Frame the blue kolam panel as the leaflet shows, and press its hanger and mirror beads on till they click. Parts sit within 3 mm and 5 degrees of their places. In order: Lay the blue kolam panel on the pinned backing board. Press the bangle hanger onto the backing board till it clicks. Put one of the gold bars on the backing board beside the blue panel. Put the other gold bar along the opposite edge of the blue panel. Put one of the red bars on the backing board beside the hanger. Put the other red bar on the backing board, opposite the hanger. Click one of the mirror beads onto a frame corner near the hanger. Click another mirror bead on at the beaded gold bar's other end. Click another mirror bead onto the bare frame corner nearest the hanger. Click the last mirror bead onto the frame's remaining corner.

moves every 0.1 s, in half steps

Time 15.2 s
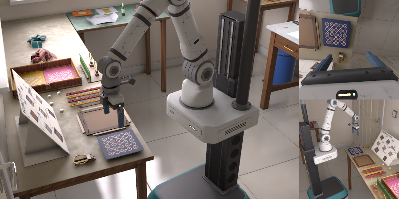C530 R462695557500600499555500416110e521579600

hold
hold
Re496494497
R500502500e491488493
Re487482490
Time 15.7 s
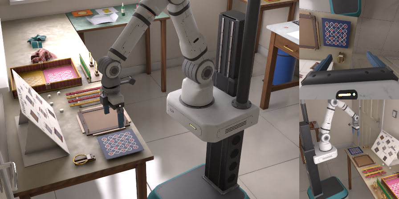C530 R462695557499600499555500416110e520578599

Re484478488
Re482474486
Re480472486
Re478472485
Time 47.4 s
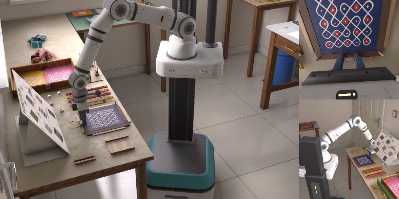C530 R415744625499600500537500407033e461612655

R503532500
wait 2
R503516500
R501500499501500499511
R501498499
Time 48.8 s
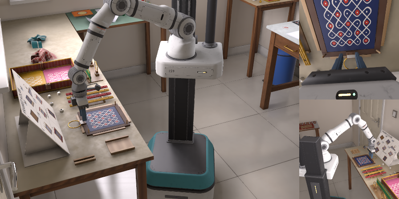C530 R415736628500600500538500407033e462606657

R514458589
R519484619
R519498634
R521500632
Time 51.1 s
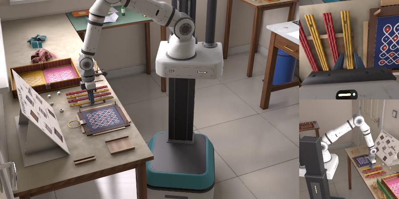C530 R418743672501600500537500407032e455600683

hold
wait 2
R500500500500500500468
hold
hold
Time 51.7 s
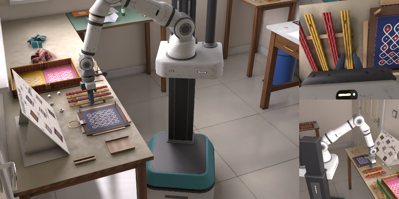C530 R418743672500600500537500407021e455600683

hold
hold
hold
R500492500
R500478500
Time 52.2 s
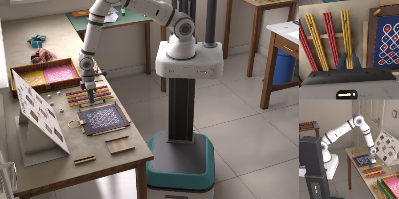C530 R418742672500600500537500407019e455600683

R508466485
R521462457
R536470422
R549484393
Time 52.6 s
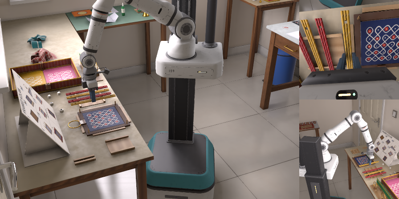C530 R423735661500600500537500407019e460594678

R556496378
R559500375500500500500
R559502375
R558500374
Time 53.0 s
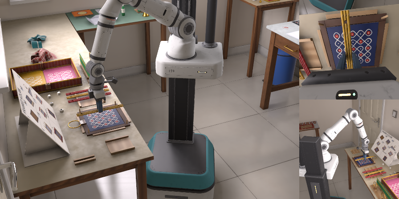C530 R436735634500600501537501407019e469594660

R554500381
R546500396499498501500
R537500420
R526500448
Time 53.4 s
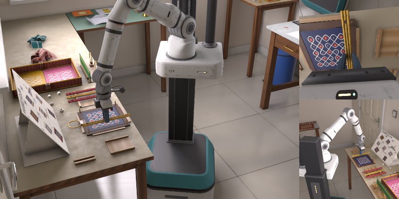C530 R445735614499600500537501407019e477596647

R513500471
R504500490
hold
hold
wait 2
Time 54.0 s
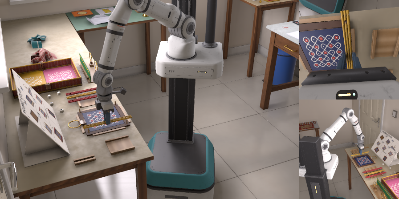C530 R446735612499600500537500407019e479596645

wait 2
R501504499
R501510499
R501516499
R500518500
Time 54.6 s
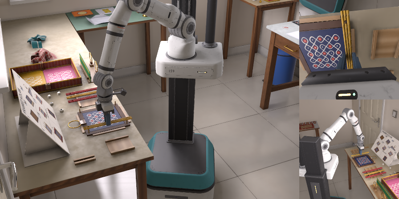C530 R447737612500600500537500407019e478598644

R500522500
R500526500
R501528499
R500520500
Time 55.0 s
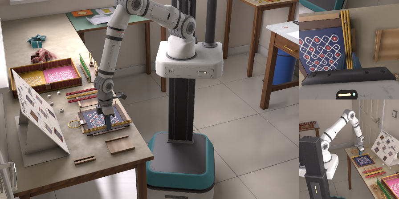C530 R446742612499600500537500407019e477602643

R500510500
R500504500
hold
hold
R500500500500500500512
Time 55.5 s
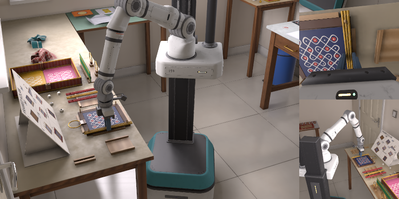C530 R446743612500600500537500407019e476603642

hold
hold
hold
hold
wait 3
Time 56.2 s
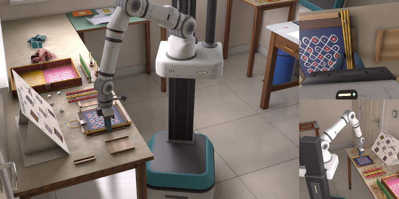C530 R446743612500600500537500407031e476603642

R500486500
R500470503
R494452519
R484444542
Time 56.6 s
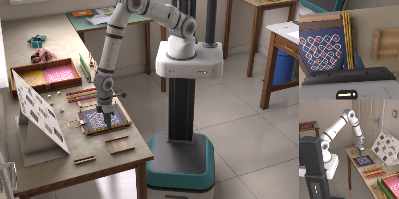C530 R446738613500600500537500407031e477598645

R468458577
R457482607
R452498624
R452500624
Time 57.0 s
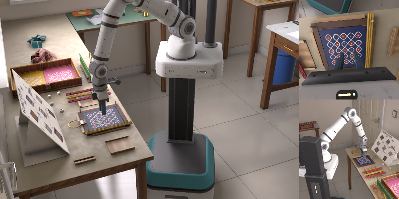C530 R438733633500600500537500407031e472592658

R452500624
R451500623500502500500
R452500624
R452500624
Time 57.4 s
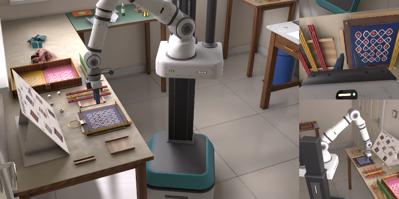C530 R427732659500600499536499407031e464591675

R452500624
R452500621
R457500607
R465500590
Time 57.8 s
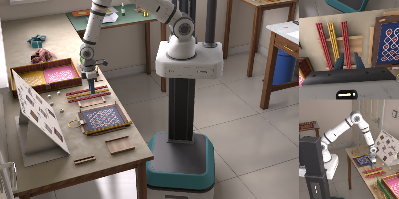C530 R417733685500600499536499407031e459592692

R475500564
R485500538
R492500517
hold
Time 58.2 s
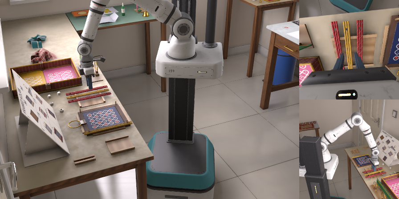C530 R413733694500600500537500407031e457593698

hold
hold
hold
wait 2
R493510496500500500496
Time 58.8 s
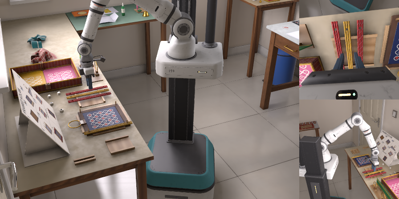C530 R413733694500600500536500407031e457593698

R484522494
R483534492
R484538494499500499500
R493536496
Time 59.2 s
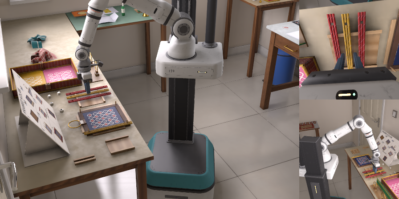C530 R410740693500600500536499407027e453599697

R496526499500500500500
R500514500
hold
hold
hold
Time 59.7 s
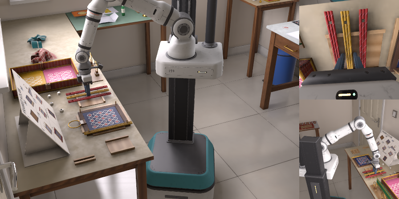C530 R410743693500600500536500407027e451602697

hold
R500498500500500500473
hold
hold
hold
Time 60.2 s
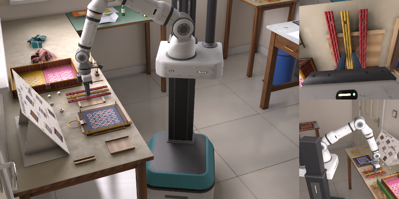C530 R410742693500600500536500407019e452602697

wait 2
R500494500
R500484500
R504472490
R513460471
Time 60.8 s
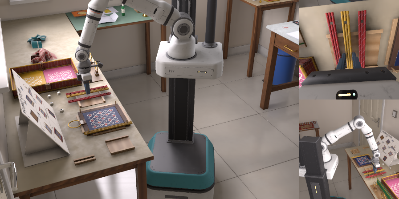C530 R410739692500600500536500407019e453599697

R526462445
R543480417
R553496400
R553500394500498500500
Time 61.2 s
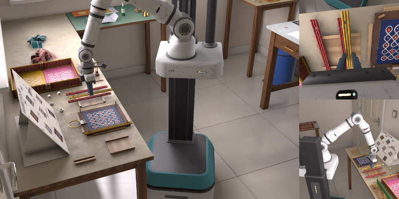C530 R418735676500600500536500407019e458594686

R549500401
R543500417
R532500438
R521500459
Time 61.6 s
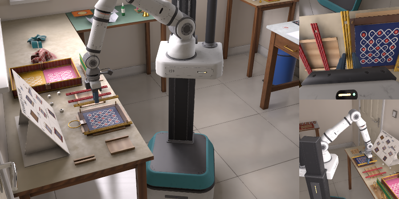C530 R427735658500600500537500407019e463592674

R512500478500500500500
hold
hold
hold
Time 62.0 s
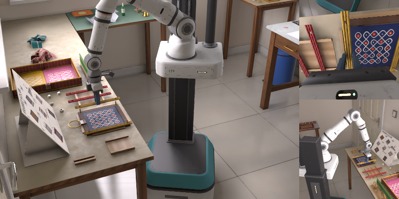C530 R429735656500600500537500407019e464592672

hold
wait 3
R500504500
R501510501
R501516501500502500500
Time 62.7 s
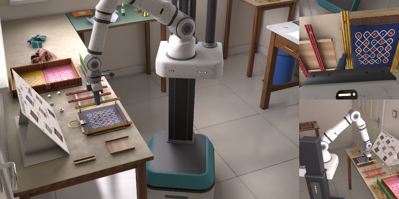C530 R429736656500600500537500407019e464593672

R501518501
R500524500
R500526500
R500526500
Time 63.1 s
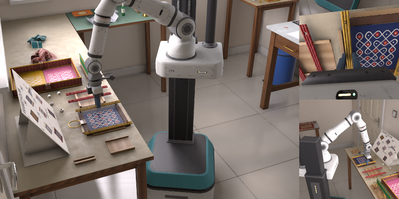C530 R429740656500600500536500407019e461597671

R500520500
R500512500
hold
hold
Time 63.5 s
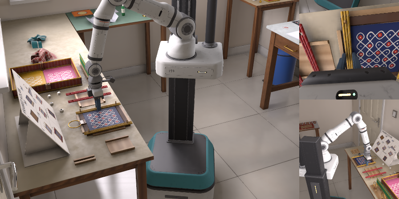C530 R429743656500600500536500407019e460599670

hold
R500500500500500500512
hold
hold
hold
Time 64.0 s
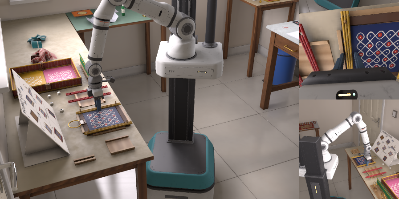C530 R429743656500600500536500407031e460599670

hold
hold
R500486500
R499472504
R494452516
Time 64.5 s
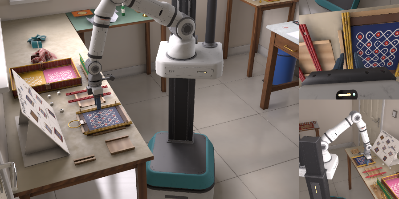C530 R429740656500600500536500407031e461597671

R486442536
R471458571
R461482600500498500500
R458498603
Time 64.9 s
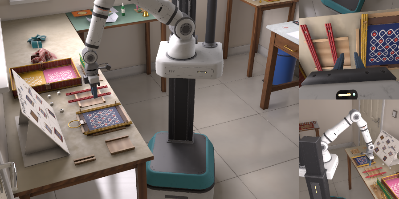C530 R422732673500600500537500407031e462591682

R465500587
R476500559500500500500
R486500536
R494500516
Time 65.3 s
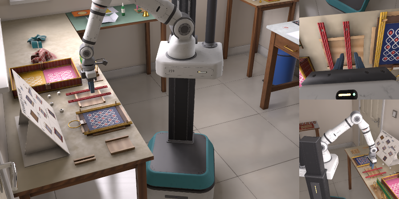C530 R418732684500600500537500407031e459592691

hold
hold
R500500500
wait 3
R493510496
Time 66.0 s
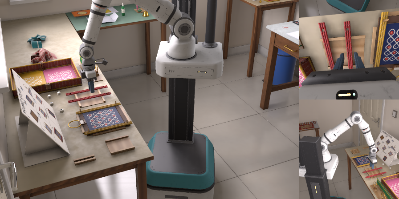C530 R418732684500600500537500407031e459592692

R484522494
R483534492
R486540495
R491536498
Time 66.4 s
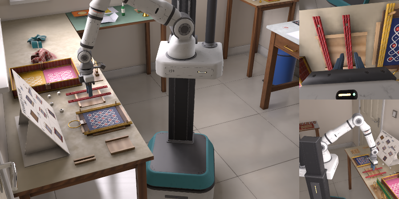C530 R414739683500600500537500407031e455598691

R496526499
R500514500
hold
R500500500
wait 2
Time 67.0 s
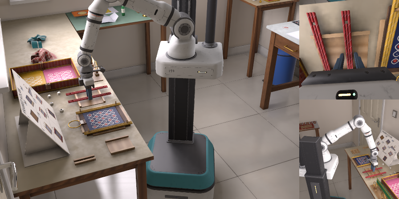C530 R414743683500600500537500407031e453601690

R500500500501502499469
hold
R500500500500500500500
hold
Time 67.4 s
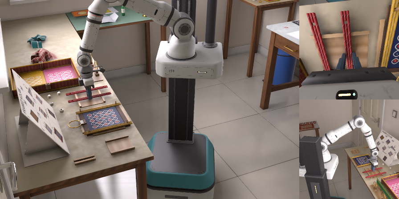C530 R414743683500600500537500407020e453601690

hold
hold
R500492500
R500480500
R501468490500492500500
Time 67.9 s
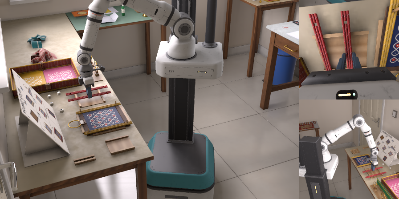C530 R414740682500600500537500407019e454599690

R500460473500480500500
R501466455500466500500
R501482439500452500500
R502496432499446499500
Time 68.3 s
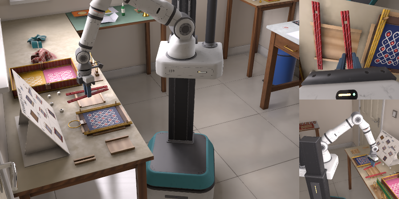C530 R414734672500600500562500421019e458595685

R501500428499444499500
R501500428500444500500
R501502428500444500500
R501500428499444499500
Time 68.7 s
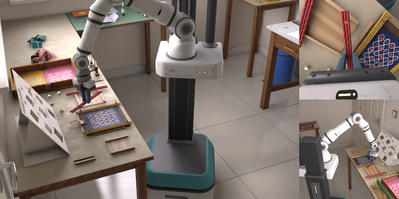C530 R414735657500600501588500453019e459597676

R501500428499444499500
R502500429499444501500
R502500429499444501500
R502500429499444499500
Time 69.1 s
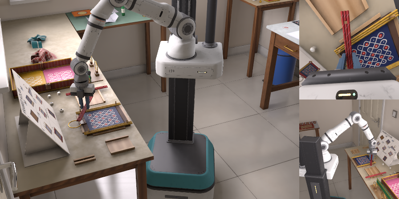C530 R415735642500600500600500493019e461600667

R499500429499444499500
R501500433500448500500
R501500442500454500500
R501500457500466500500
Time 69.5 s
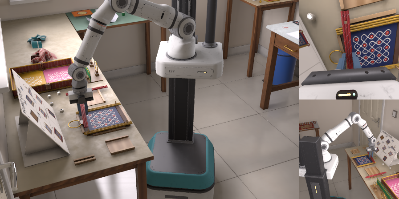C530 R415735628500600501596499529019e463603659

R499500472497478500500
R501500484497488500500
hold
hold
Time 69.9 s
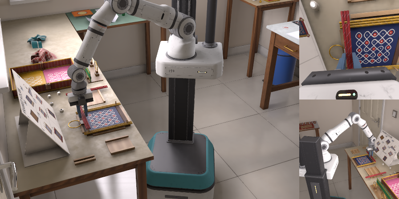C530 R415735625500600500593500536019e464604657

hold
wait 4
R501504499500498500500
R504510498
R504518498
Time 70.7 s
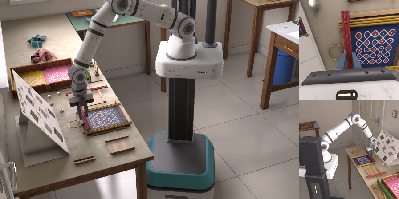C530 R416736625500600500593500537019e463605657

R503524500
R500524500
R500522500
R500512500
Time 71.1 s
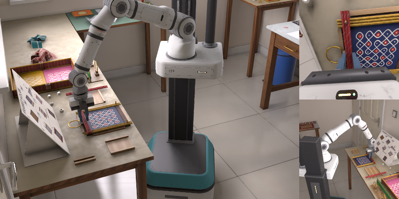C530 R416741625501600500593500537019e462608656

R500504500
hold
hold
R499500501500500500512
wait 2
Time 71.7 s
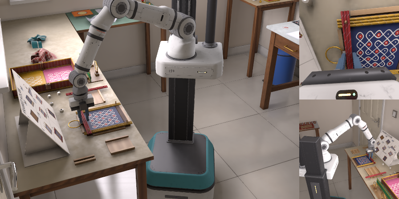C530 R416741625500600500593500537026e462609656

hold
hold
hold
R500486500
R500472503500502500500
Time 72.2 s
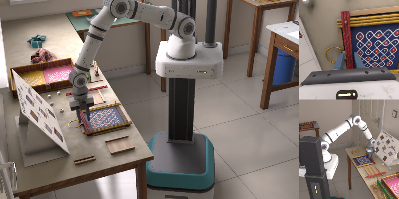C530 R416741625500600500593500537031e462608656

R498458520500512500500
R498454544501526499500
R495466571500540500500
R496486591500552500500
